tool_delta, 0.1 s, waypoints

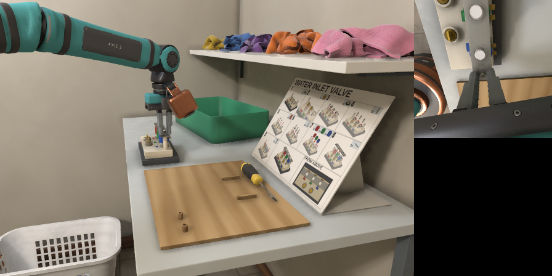R -136 267 996, -1 100 0, 92 1 40, 14. Camera 376, 0 28 96, 100 1 0

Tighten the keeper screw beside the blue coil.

R499500499499499413500
